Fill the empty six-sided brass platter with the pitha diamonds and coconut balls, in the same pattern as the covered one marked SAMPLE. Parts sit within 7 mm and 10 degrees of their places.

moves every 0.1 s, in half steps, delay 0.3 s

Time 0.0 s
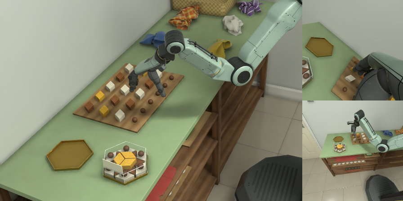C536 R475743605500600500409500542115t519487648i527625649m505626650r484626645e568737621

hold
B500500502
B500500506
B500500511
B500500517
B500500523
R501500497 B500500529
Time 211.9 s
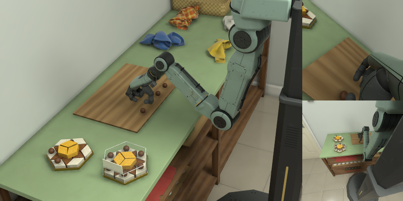C536 R464787647500600500409500542019t522530628i523583630m508552590r487549580e553775596

hold
R498510501
R498532501500498500500
R498550501
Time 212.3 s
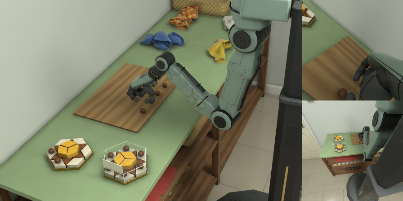C536 R465788648500600500409500543019t522530628i523583630m508552590r487549580e553775596

R498556501
R499548498
R501530497
R502516499
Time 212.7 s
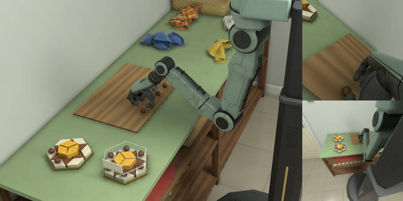C536 R464796648501600500409501542019t522530628i523583630m508552590r487549580e555775594

hold
hold
hold
Rt500503500i500497500
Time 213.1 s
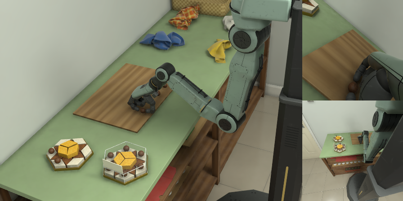C536 R464802648500600500409500542019t522530628i523583630m508552590r487549580e558776592

Rt500505501i500496501
Ri500496501
Ri501495500
Ri501495500
Rt500502500i501495500
Rt500499499i500499499m500500499r500500499
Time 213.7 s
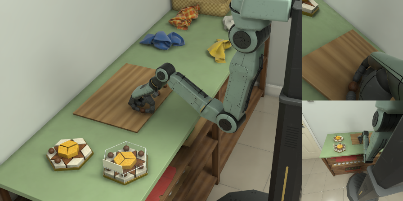C536 R464802648500600500409500542013t522534629i523579631m508552590r487549580e558776592

Rt500501498i500499498m500500496r500500496
R500496500
R500490500t500504499i500497499m500500496r500500496
R500480500m500500496r500500497
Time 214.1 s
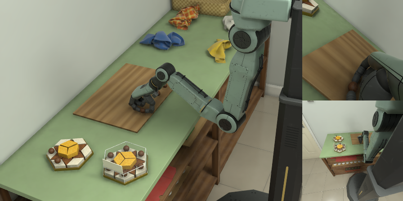C536 R464802648500600500409500542011t522534629i524576631m508552589r487549579e558776592

R500468500t501502500m500500496r500501497
R493460495m500500497r500501497
R479454486
R460454472500502500500
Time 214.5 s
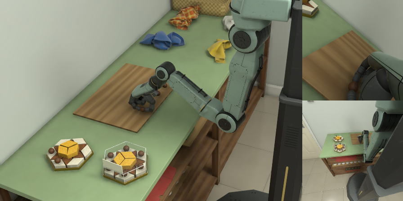C536 R464799648500600500409500542010t522535628i524576630m508553584r487549574e557776593

R439462458
R423472446500502500500
R419486442
R419494442500502500500
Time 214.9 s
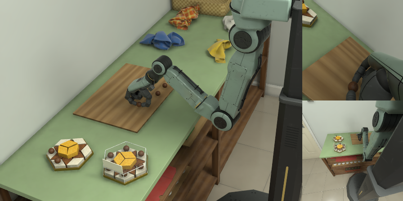C536 R460790645500600500409500542010t523535629i524575630m508553581r487550571e552775595

R419498442498504501500
R418498440
R418500440501502502500
R418500440501502502500
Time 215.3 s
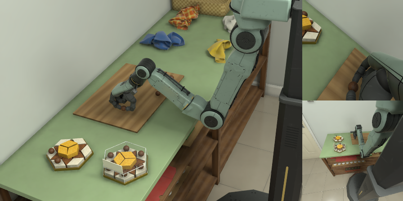C536 R442786632501600500410500544010t523535629i524575630m508553581r487550571e540772596

R418500440
R419500442499502503500
R419502443499504503500
R422506444
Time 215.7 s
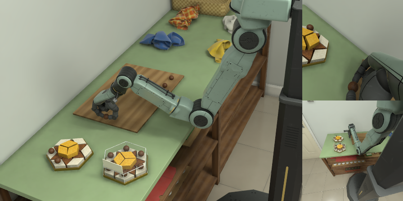C536 R423786619501600500411501546010t523535629i524575630m508553581r487550571e527767593

R430508451501502502500
R445510461
R462510473499502503500
R477508487
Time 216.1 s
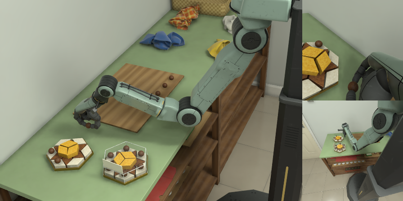C536 R405786606500600500412500548010t523535629i524575630m508553581r487550571e514760588

R491504496
R500502500500500500500
hold
hold
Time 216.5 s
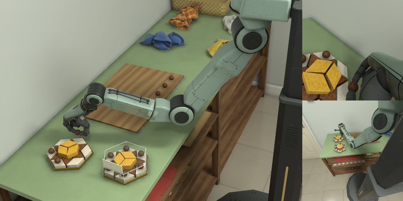C536 R396788599500600500413500549010t523535629i524575630m508553581r487550571e507755586

R501520502
R499538503
R501538502
R500528500
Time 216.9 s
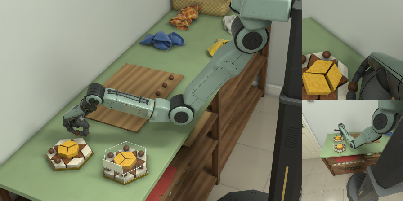C536 R396789599500600500413500549010t523535629i524575630m508553581r487550571e507755585

R500520500501502502500
R500512500
hold
hold
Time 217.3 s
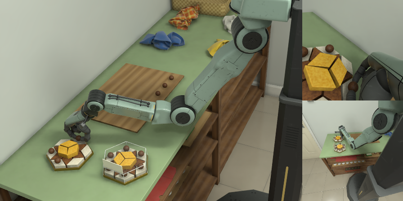C536 R396797599500600500413500549010t523535629i524575630m508553581r487550571e508756586

Rt499502499i500498500m500500499
Rt500501500i500499500m500500499
Rt500499500i500500499m500500501
Ri500501499m500500501
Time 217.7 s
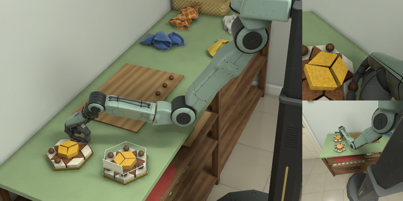C536 R396798599500600500413500550010t523535629i524575630m508553581r487550571e509757585

R500502500t500499500
Rt500498500i500501500
Rt500496500i499503500
Rt500495500i499506500m500500502r500499502
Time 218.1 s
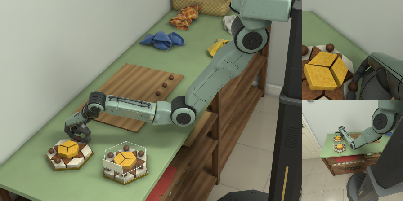C536 R396798599500600500413500550012t523534629i523577630m508553581r487550571e509757585

Rt500498500m500500505r500499505
Ri500502500m500500506r500499506
R500498500m500500505r500500505
R500492500m500500503r500500503
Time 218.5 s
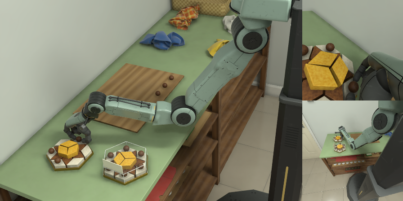C536 R396798599500600500413500550019t523529629i523582630m508552582r487549573e509757585

R500482500r500500502
R500472500m500500501
R504464503
R517462516
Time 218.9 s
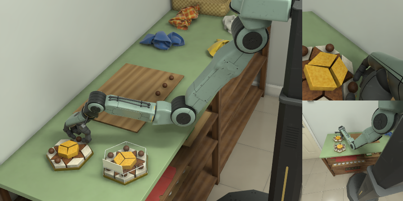C536 R396797599500600500413499550018t523530629i523582630m508552588r487549579e509757585

R537468535499504498500
R556478554499506498500
R568486563499508498500
R573494568499508498500
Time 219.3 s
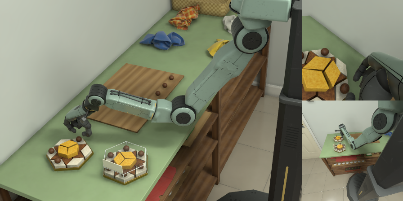C536 R397790601499600501413499550018t523530629i523582630m508552589r487549579e509757586

R574498569500508500500
R575502571500508500500
R574502569499508498500
R574500569501508497500
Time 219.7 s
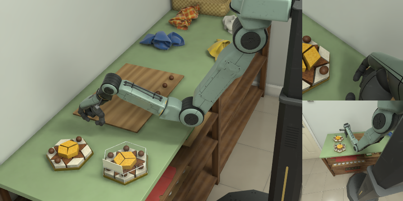C536 R413786616499600500417499555018t523530629i523582630m508552589r487549579e518763591

R574502569501508497500
R574502569501508497500
R575500571501508497500
R574500569500508500500
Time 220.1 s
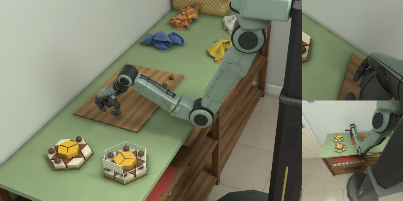C536 R428786629499600500420499559018t523530629i523582630m508552589r487549579e529768595

R574502569500508500500
R573502568501508497500
R574500569501508497500
R573500568500508500500
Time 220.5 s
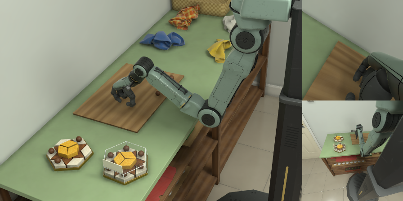C536 R447786647499600500424499565018t523530629i523582630m508552589r487549579e539771598

R573500568500508500500
R574502569501508497500
R571502568501508497500
R565504561502508499500
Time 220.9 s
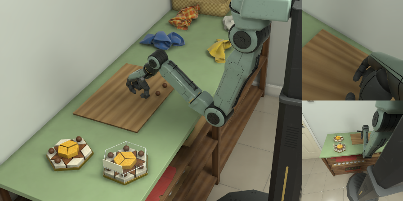C536 R463786662499600499428500569018t523530629i523582630m508552589r487549579e547773600

R555506552502508499500
R541506539500506500500
R528504526500504500500
R514502513
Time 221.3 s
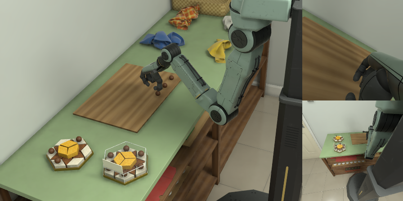C536 R478787677500600500432500573018t523530629i523582630m508552589r487549579e552773603

hold
hold
hold
R499522498502502499500
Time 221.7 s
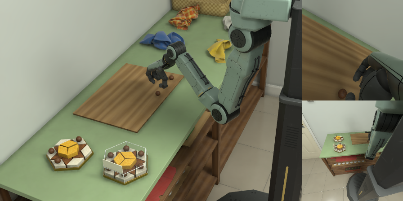C536 R483788682499600499434500575018t523530629i523582630m508552589r487549579e554774604

R499544498
R499554498
R499552498500500500500
R499538498
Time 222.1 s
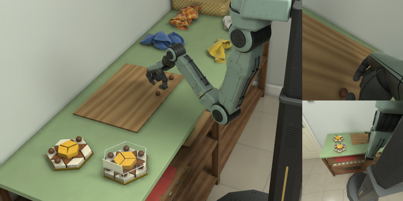C536 R483791681500600500434500575018t523530629i523582630m508552589r487549579e554774603

R500522500
R500508500
hold
hold
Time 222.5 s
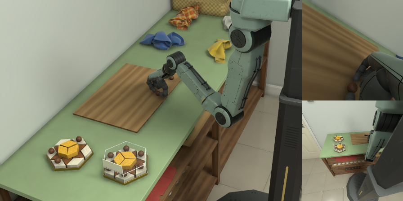C536 R483801681500600500434500575018t523530629i523582630m508552589r487549579e557775600

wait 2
R501500502t500502500i500499501
Rt499505500i500496501
Ri500495500
Rt500503500i501494500
Ri501495500
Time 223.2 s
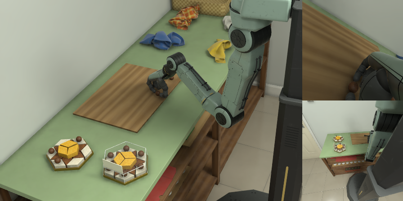C536 R483802681500600500434500575018t523530629i523582630m508552589r487549579e557775599

Ri500499500
Rt500499499i500499499m500500499r500500499
Rt500501498i500498498m500500496r500500497
R500498500t500503499i500496499r500500496
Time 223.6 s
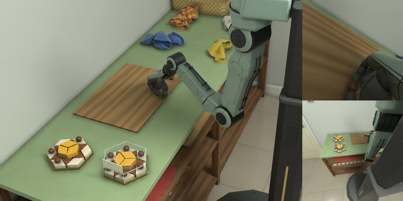C536 R483802681500600500434500575011t522534629i524576631m508552589r487549579e557775599

R500492500m500500496r500500496
R500484500m500500496r500500497
R500472500i501497499m500500496r500501497
R499462498
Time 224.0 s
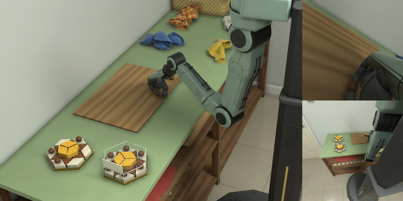C536 R483801681500600500434500575010t522534628i524575630m508552586r487549577e557775599

R488456486500502500500m500501498r500501498
R473452467500506500500
R456458444499508498500
R442468427499508498500
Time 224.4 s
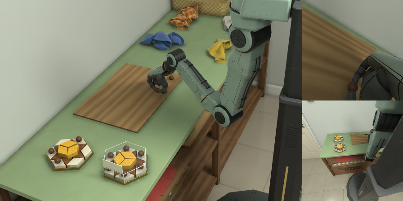C536 R483797681500600500434500575010t522535629i524575631m508552581r487549573e556775601

R434482420500510500500
R433492418500510500500
R434498415498508501500
R434500415498508501500
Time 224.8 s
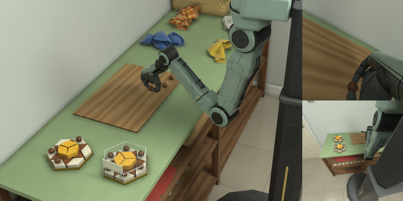C536 R474787670500600500439500579010t522535629i524575631m508553580r487550572e551774600

R433500418500508500500
R432500416497508499500
R433500414497510499500
R434500415500510500500
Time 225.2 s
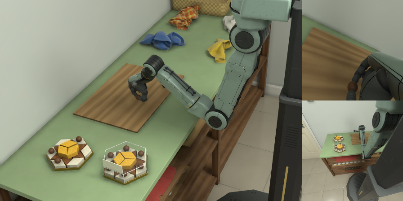C536 R461786653500600501444499583010t522535629i524575631m508553580r487550572e546773595

R433500418500508500500
R433500418498508501500
R434500415498508501500
R434500415498508501500
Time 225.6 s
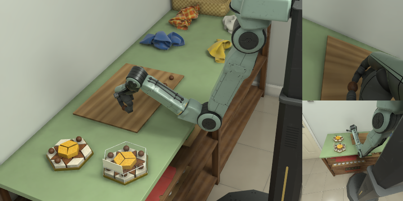C536 R444786632501600501452500587010t522535629i524575631m508553580r487550572e536771591

R432500416498510501500
R435500417500510500500
R435502417500508500500
R436502419498508501500
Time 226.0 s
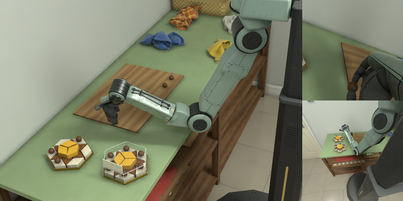C536 R431786615501600500457500590010t522535629i524575631m508553580r487550572e523766585

R442506427499508503500
R449508439499510503500
R462510455498508501500
R477510469498504501500
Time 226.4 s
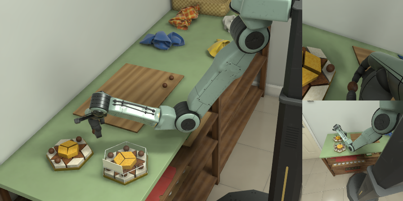C536 R415786594501600500465500594010t522535629i524575631m508553580r487550572e510757576

R490506485
hold
hold
hold
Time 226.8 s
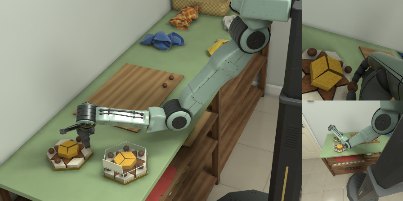C536 R406789584501600500470500596010t522535629i524575631m508553580r487550572e501750571

R500500500
hold
R501510502
R504526503500502500500
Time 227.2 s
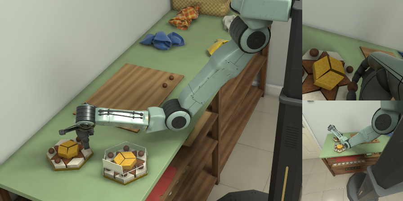C536 R405789583500600500470500595010t522535629i524575631m508553580r487550572e501749571

R504536503
R500532500
R500522500
R500514500
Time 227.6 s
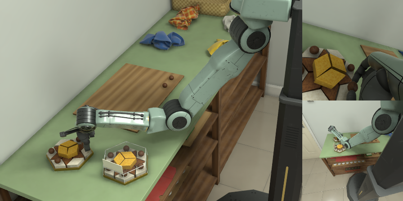C536 R406793583500600500471500596010t522535629i524575631m508553580r487550572e502750571

R500510500
hold
hold
Rt501501500
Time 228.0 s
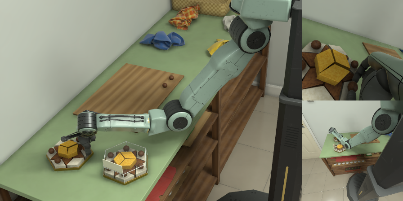C536 R406797583500600500471500596010t522535629i524575631m508553580r487550572e503751571

Ri500499500
Rt500499500i500501500
hold
Rt499499500i500501500
Rt500499500i500501500
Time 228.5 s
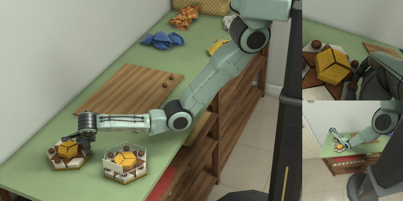C536 R406798583500600500471500596010t523535629i524575631m508553580r487550572e503751571

Rt500496500i500503500
Rt500494500i499507499m500499503r500499502
Rt500496500i499505500m500499506r500499505
Rt500500499i499503500m500500507r500499506
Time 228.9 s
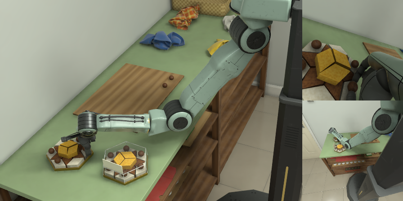C536 R406798583500600500471500596013t522534629i524577631m508553580r487550572e503751571

R500498500t500501500m500500505r500500505
R500492500t500501500m500500503r500500503
R500484500
R500472500
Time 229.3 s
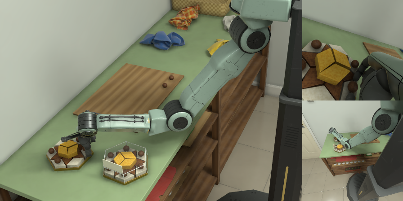C536 R406798583500600500471500596020t522528629i523583631m508552585r487549575e503751571

R504464503m500500501
R515464519500498500500
R531470540
R547478561500498500500
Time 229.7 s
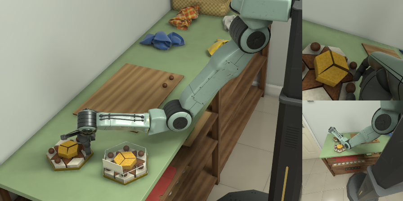C536 R406794583500600500471500596019t522529629i523583631m508552589r487549579e502751571

R556486574502496499500
R561494579501496497500r500500501
R562498580499496498500
R563500582500496500500
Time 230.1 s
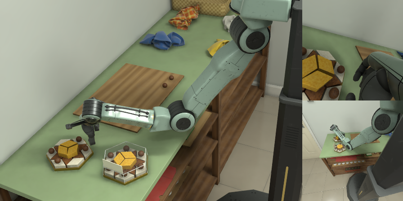C536 R412787592499600500470500595019t522530629i523583631m508552590r487549579e507755575

R563500582502496499500
R562500580502496499500
R562500580502496499500
R562500580502496499500
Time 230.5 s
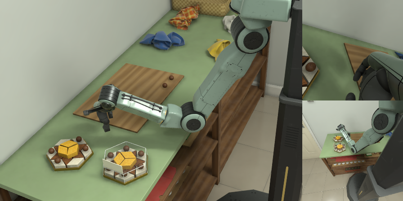C536 R426786610499600500466500594019t522530629i523583631m508552590r487549580e519764583

R563500582
R562502580500496500500
R562500580500496500500
R562500580502496499500
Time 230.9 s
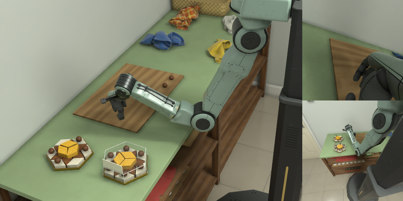C536 R440786628500600500463500593019t522530629i523583631m508552590r487549580e530769589

R562500580502496499500
R562500580
R562500580500498500500
R562500580502496499500
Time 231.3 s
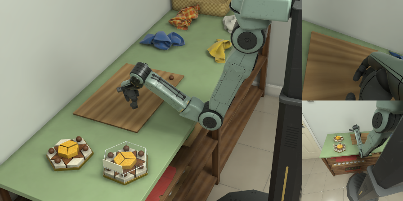C536 R453786646500600500460500592019t522530629i523583631m508552590r487549580e540772594

R562500580502496499500
R562500580502496499500
R562500580502496499500
R562500580500496500500
